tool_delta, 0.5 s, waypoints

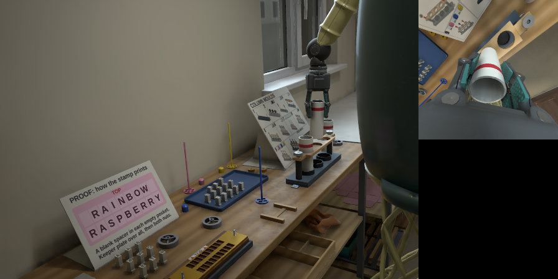R 379 334 1428, -5 100 -6, 99 4 -12, 47. Camera 558, -2 27 96, 100 8 0

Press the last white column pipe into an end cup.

R513509510497499500490
